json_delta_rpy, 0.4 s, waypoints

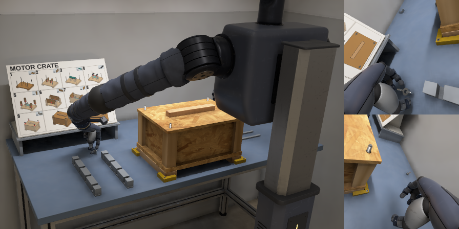R 604 -277 162, 0 0 -100, 72 70 0, 26, tips 15 18 124, 15 75 125, 6 44 74, -10 40 66, -21 39 59. L 625 347 23, 0 0 -100, -72 70 0, 19, tips 15 -23 124, 15 -71 126, 6 -44 74, -10 -40 66, -21 -39 60. Base. Camera -809 801 737, 81 -47 -35, -48 -87 4

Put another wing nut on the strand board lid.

{"right": {"position": {"x": -0.5, "y": 0.1, "z": 0.3}, "thumb": {"thumb_x": -0.4, "thumb_y": 1.0, "thumb_z": 0.0}, "index": {"index_x": 0.4, "index_y": -0.2, "index_z": 0.2}, "middle": {"middle_x": -0.1, "middle_y": 0.0, "middle_z": 0.1}, "ring": {"ring_x": 0.0, "ring_y": 0.0, "ring_z": 0.1}, "little": {"little_x": -0.6, "little_y": 0.0, "little_z": -0.5}}, "left": {"position": {"x": 0.1, "y": 0.4, "z": -8.0}, "rotation": {"roll": 0.1, "pitch": -0.2, "yaw": 0.1}, "thumb": {"thumb_x": 0.1, "thumb_y": 0.3, "thumb_z": 0.1}, "index": {"index_x": -0.2, "index_y": -0.1, "index_z": 0.0}, "middle": {"middle_x": -0.1, "middle_y": -0.5, "middle_z": -0.7}, "little": {"little_x": 0.2, "little_y": 0.0, "little_z": 0.1}}}
